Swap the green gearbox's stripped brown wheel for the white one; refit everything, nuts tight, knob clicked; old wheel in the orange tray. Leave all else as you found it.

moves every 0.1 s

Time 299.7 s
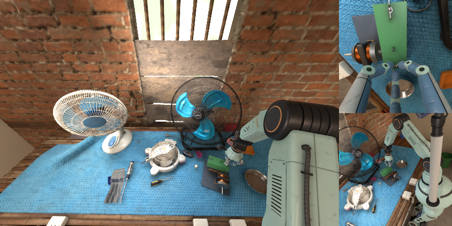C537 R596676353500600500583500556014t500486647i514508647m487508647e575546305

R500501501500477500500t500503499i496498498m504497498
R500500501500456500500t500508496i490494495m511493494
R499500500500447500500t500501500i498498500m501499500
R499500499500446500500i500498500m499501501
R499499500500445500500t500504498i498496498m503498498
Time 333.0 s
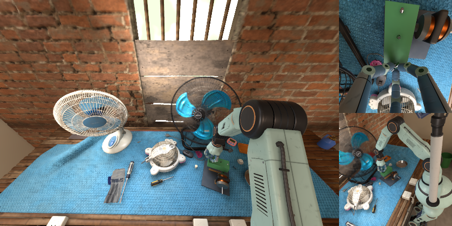C537 R570677363500600500425500434009t500487645i510509645m491506645e562547310

R501500500500544500500i514504501m486506501
R500500500500552500500i510503501m486506501
R500500500500554500500i503501501m490504501
R500500500500555500500m499501501
R500500500500554500500m503499500
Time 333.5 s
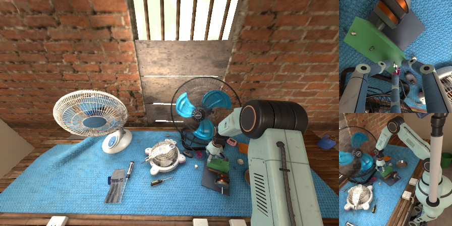C537 R571677363500600500404500527032t500478646i520512647m477513647e562547310

R500500500500555500500i499499500m504498500
R500500500499554500500
R500500500499554500500
R500501500500555500500
R500500500500555500500
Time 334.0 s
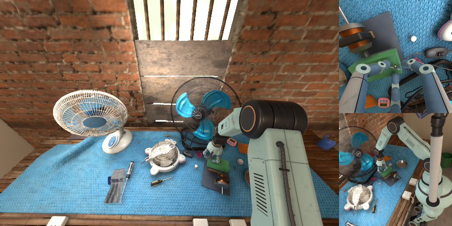C537 R571677363500600500474500596029t500478646i520511647m480511646e562547310

R500500500500553500500
R500500500500555500500
R500500499500555500500
R500500500500554500500
R500500500500550500500
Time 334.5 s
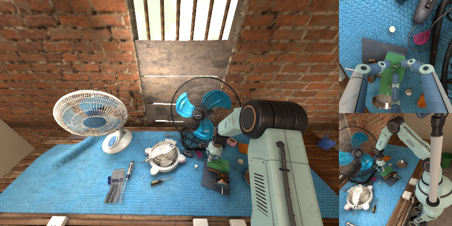C537 R571677363500600500569500572029t500478646i520511647m480511646e562547310

R500500500500531500500
R500500500500511500500
hold
hold
R500500500500501500500t500505500i495497500m505497500
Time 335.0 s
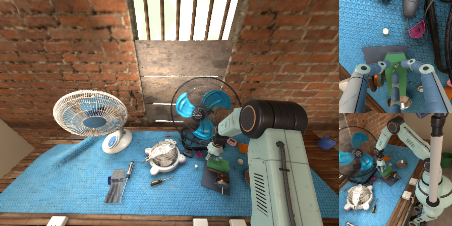C537 R571677363500600500581500558029t500478646i520511647m480511646e562547310

R501500501500503500500t500511500i490494500m510494500
Rt500508500i492496500m508496500
Rt500504498i494497497m505497497
Rt500508496i488493494m511494494
R500500500500496500500t500512494i484490490m516491491
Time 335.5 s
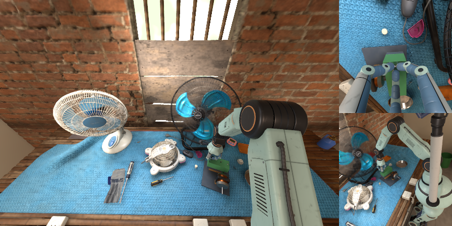C537 R571677363500600500582500557003t500490644i507505644m492506644e562547310

R500500500499477500500t500511495m514491492
R499500500499456500500m510493494
R498500500500446500500
R499500500500444500500
R499500499500446500500
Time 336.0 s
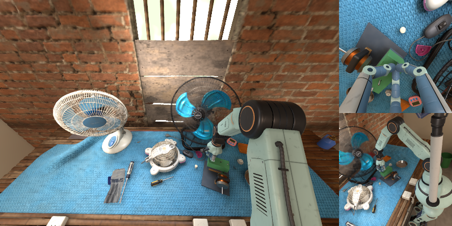C537 R571677364500600500510500599000t500492644i506505644m494504643e562548310

R499500499500445500500
R499500499500445501500
R499500499500446501500
R499500499500446500500
R500500499500445500500
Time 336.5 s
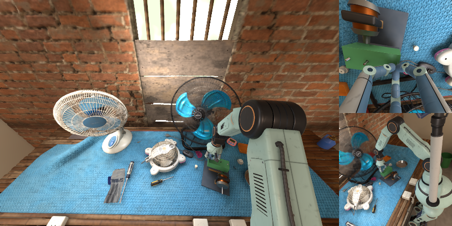C537 R570677363500600500419500559000t500491644i506505644m494504643e561547310

R500500499500446500500
R500500499500446500500
R500500499500445500500
R500500500500446500500
R500500500500446500500
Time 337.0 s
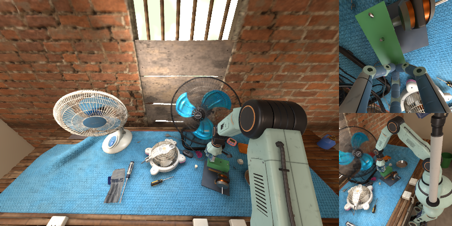C537 R570677363500600500408500460000t500491644i506505644m494504643e561547310

R500500500500449500500
R500500500500468500500
R500500501500488500500
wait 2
R500500501t500506497i492494495m507496496
R501499502t500502499i497498499m503498499
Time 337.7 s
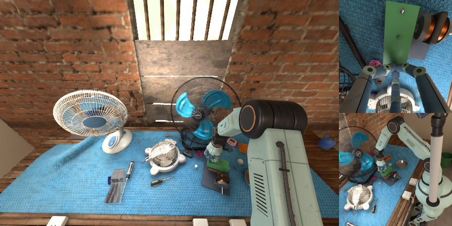C537 R570677363500600500431500428000t500491644i506505644m494504643e561547310

Rt500499500i501500500m499500500
R501500502500504500500t500497500i503501500m497501500
R500501502500524500500t500495500i504502499m496502499
R500501501500544500500t500489501i511504500m489505501
R501500500500553500500t500490502i512505502m486505503
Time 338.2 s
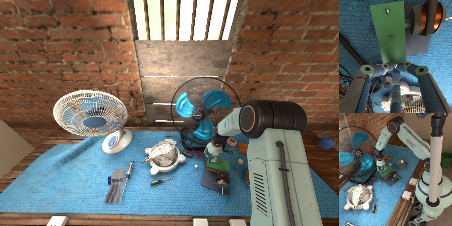C537 R570677363500600500410500456010t500486644i511508644m491508643e561547310

R501500500500555500500i509503503m485505504
R500500501500555499500t500497501m487503503
R500500501500555499500t500498501m495501501
R500500500500554500500m502499500
R500500499500555500500
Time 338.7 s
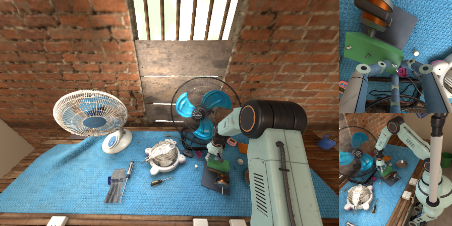C537 R570677363500600500416500555032t500478646i520511647m476513647e562547310

R500500500500554500500m504499500
R500500500500554500500
R500500500500554500500
R500500500500554500500
R500500500500555499500
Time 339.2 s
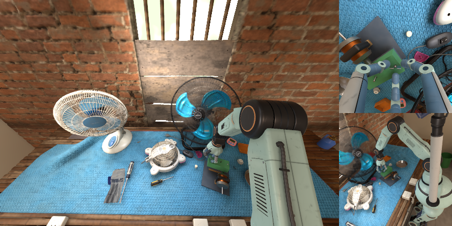C537 R570677363500600500504500600029t500478647i520511647m480512647e562547310

R500500500500555499500
R500500500500555500500
R500500500500549500500
R500500500500531500500
hold
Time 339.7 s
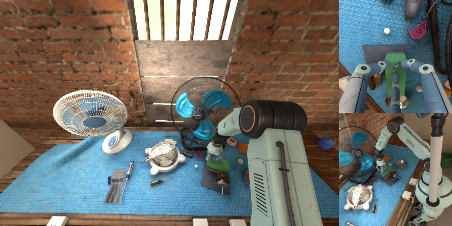C537 R570677363500600499580500560029t500478647i520511647m480512647e561547310

hold
R500500500500500500500
hold
Rt500506500i494497500m505497500
R501500501500501500500t500504500i497499499m502498499
R502500501501503500500t500506498i492496497m508495497
Rt500505500i495497500m505497500
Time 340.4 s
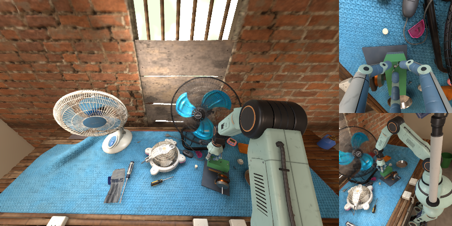C537 R571677363500600500582500557022t500482647i516509646m483510646e562547310

R500501500i497498501m503498501
R500501500t500503501i498499501m502499501
R500500500500496500500t500504500i497498500m504498500
R500500500500477500500t500505498i493496497m506496497
R499500500500457500500t500509495i487492493m512493493
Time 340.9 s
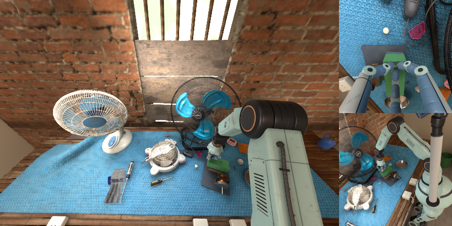C537 R571677363500600501574500568008t500489646i511507647m490506646e562547310

R499500500499447500500t500512493i483489489m516491490
R499500500499444500500m512493493
R499499500500444500500t500510495i489491492
R499499499500445500500i490491493
R499499499500446500500
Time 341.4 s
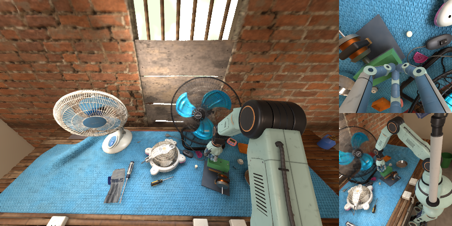C537 R570677363500600500479500598000t500492645i505506645m494504644e561547310

R499500499500446500500m511493493
R499500499500446500500
R500499499500446500500
R500500499500446500500
R500500499500446500500i491491494m510494494
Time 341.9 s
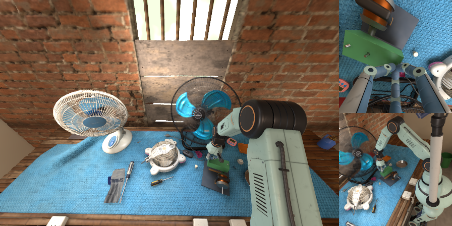C537 R570677363500600500405500532000t500491645i505506645m494503644e561547310

R500499499500444500500
R500500500500446500500
R501500500500445500500t500508496i493492494m509494494
R501500500500449500500t500507496m507495495
R500500500500467500500i494492495
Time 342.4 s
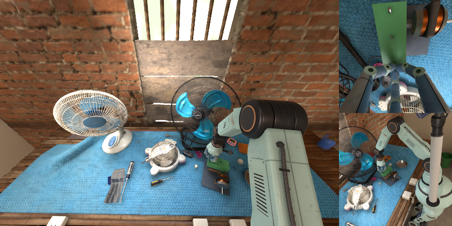C537 R570677363500600500424500436000t500491645i506506645m494503644e561547310

Rt500507497i495493496m506495496
R500500501t500508496i494493495
R500500501500500500500i493492495m507494495
hold
Rt500506497i495494497m505496497
R501499502t500502499i498498499m502499499
Rt500499500i501501500m499501500
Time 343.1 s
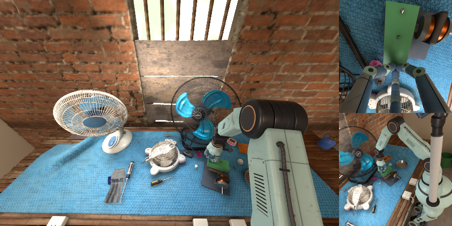C537 R570677363500600500430500428001t500491645i506507646m493504644e561547310

R501500502t500497500i503501500m497501500
R501500502500504500500t500494500i504501499m495501500
R500500501500523500500t500488501i512504500m488505501
R500500500500544500500t500490501i514504501m486506502
R500500500500553500500m486506502
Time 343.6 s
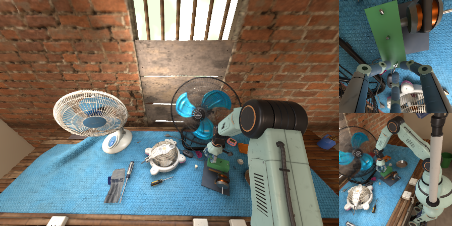C537 R570676363500600500410500456022t500480646i516510646m484509645e562547310

R501500500500555500500i504501501m492504501
R500500500500554500500m500501500
R500500499500555500500m503499500
R500501499500554500500m504498500
R500500500500554500500
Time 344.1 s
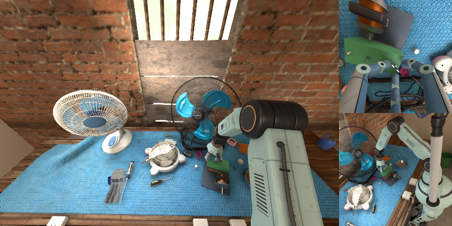C537 R570677363500600501416500555030t500478646i520512647m479512646e562547310

R500500500500554500500
R500500500500554500500
R500500500500554500500
R500500500500554500500
R500500500500555500500
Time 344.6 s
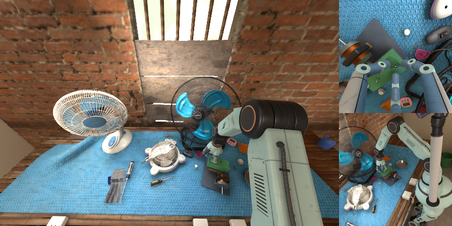C537 R570677363500600500504500600029t500478646i520512647m481511646e561547310

R500500500500554500500
R500500500500553500500
R500500500500551500500
R500500500500532500500
hold
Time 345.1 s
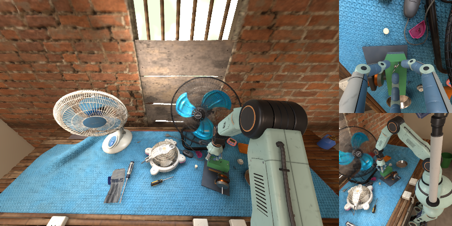C537 R570677363500600500581500559029t500478646i520512647m481511646e561547310

hold
R500500500500500500500
hold
Rt500505500i495497500m505498500
R501500501500498500500t500511500i490494500m510494500
R501500502t500501499i498499499m502499499
R501500501500498500500t500505497i492495496m508496496
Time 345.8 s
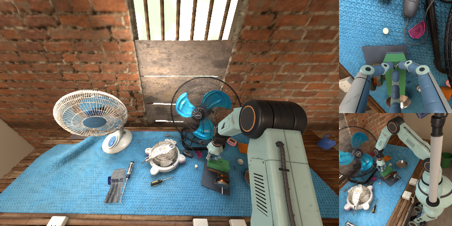C537 R571677363500600500580500560015t500485646i514508647m487508647e562547310

Rt500501500i498499499m501499499
R500500500t500507499i493496498m507496498
R500501500500497500500t500509497i489493495m511494495
R500501500500478501500t500511495i486491492m514492493
R499500500500457501500
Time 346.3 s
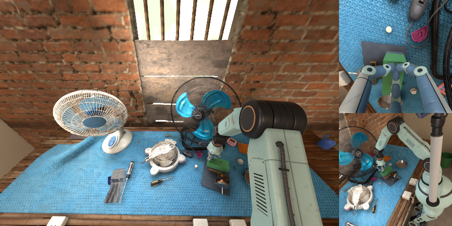C537 R571677363500600500570500571001t500491644i507506644m494504643e562548310

R499499500501447500500t500508496
R499499500501446500500m509494494
R499500500500446500500
R499500500500446500500
R499500499500446500500
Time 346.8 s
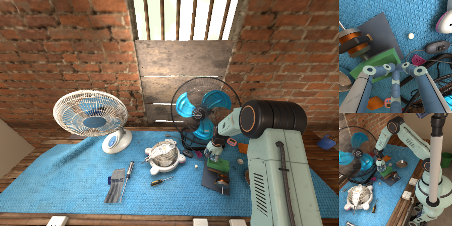C537 R570677364500600501467499594000t500491644i507505644m495504643e562547310

R499500499500446500500
R499500499500445500500
R500500499500446500500
R500500499500446500500
R500500500500447500500
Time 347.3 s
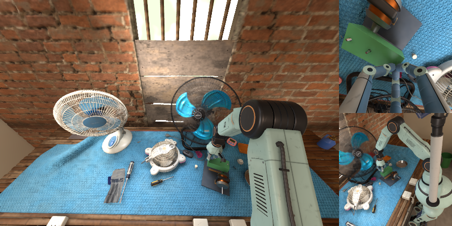C537 R570677363500600500402500520000t500491644i507505644m495504643e562547310

R500500500500447500500
R500500500500446500500
R501500500501446500500
R501500500501450500500
R500500501500469500500
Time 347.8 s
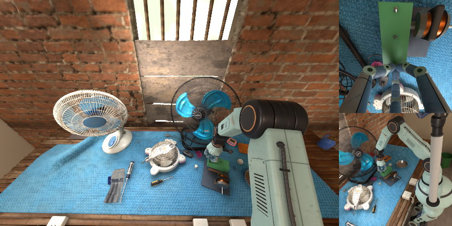C537 R570677363500600500427500431000t500491644i507505644m495504643e562547310

R500500501500489500500
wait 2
R500499502t500506497i493494496m507495496
R501499502t500502499i498498499m502498499
Rt500499500i501500500m499500500
R501500502500504500500t500497500i503501500m497501500
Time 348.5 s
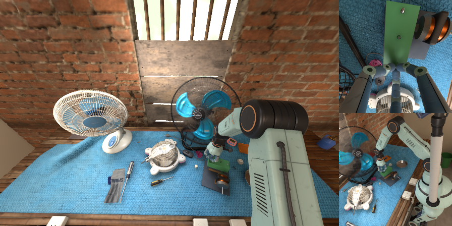C537 R570676363500600500430500429003t500490644i508507645m494505644e562547310

R501500502500524500500t500495500i504502500m496502500
R500500501500544500500t500490502i510504501m489505502
R500500501500553500500t500490502i511504502m486505503
R500500501500555500500i508503502m484504503
R501501501500555500500t500496501m486502502
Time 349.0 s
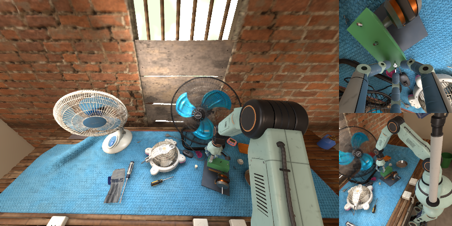C537 R570676363500600501400500506028t500479646i519511646m479512646e562547310

R501501500499554500500m495501501
R500500499499555500500m502499500
R500500500500554500500m505499500
R500500500500555500500
R500500500500554500500
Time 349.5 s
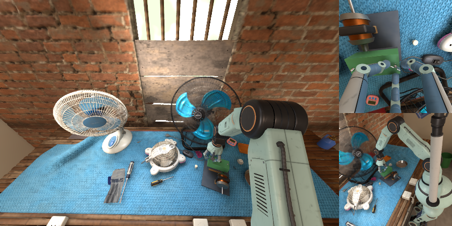C537 R571677363500600500455500589029t500478647i519511646m480512647e562547310

R500500500500553500500
R500500500500554500500
R500500500499554500500
R500500500499555500500
R500500500500554500500
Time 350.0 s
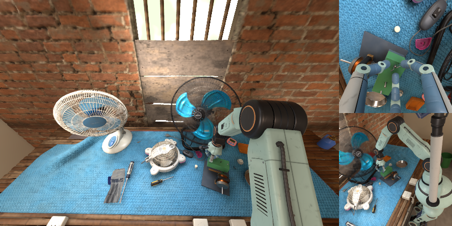C537 R571677363500600500554500584029t500478647i519511646m480511647e562547310

R500500500501550500500
R500500500500531500500
hold
hold
hold
R500500500500501500500t500511500i490494500m510494500
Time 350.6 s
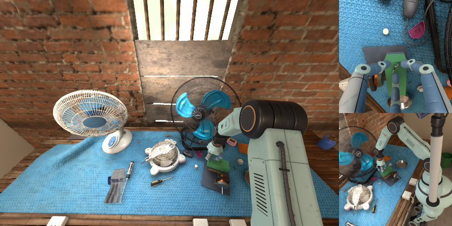C537 R570677363500600500581500559029t500478647i519511646m480511647e562547310

R501499501500503499500t500503499i496498499m504497499
Rt500504500i497498500m503498500
R500500500t500505500i495497500m505497500
Rt500504500i497498500m504498500
R500501500500496500500t500505500i496497500m505498500
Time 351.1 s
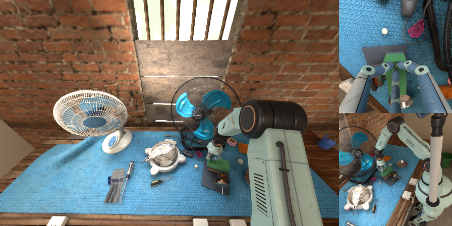C537 R571676363501600500583500556011t500487647i512507647m488507647e562547310

R500500500500477501500t500503498i495497497m505497497
R499500500500456501500t500507496i490494494m510494494
R499500500500447500500t500512494i483489490m516491490
R499500500500446500500m513492492
R499500500500445500500i489491492m511493493
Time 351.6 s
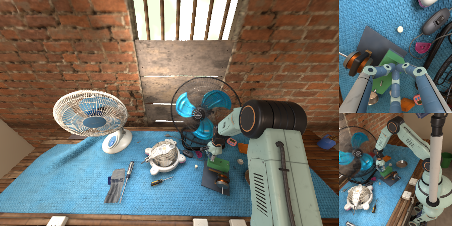C537 R571677364500600500520500598000t500492645i506506645m494504644e562547310

R499500500500446500500t500510495i490491493
R499500499500446500500
R499500499500445500500t500509495m510494494
R499500499500445500500t500508496i490492493m509495495
R500500500500445500500i491492493m508495495
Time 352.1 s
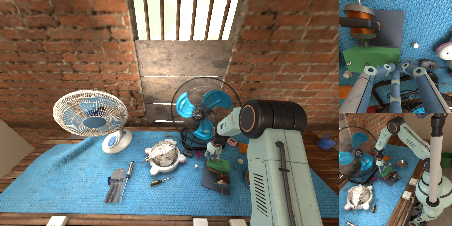C537 R570677363500600500433500575000t500492645i506506645m494503644e561547310

R500500500500446500500t500507496i491492494
R500500500500445500500i492493494
R500500500500445500500
R500500500500446500500t500507497i493493495
R500500500500446500500i492493494
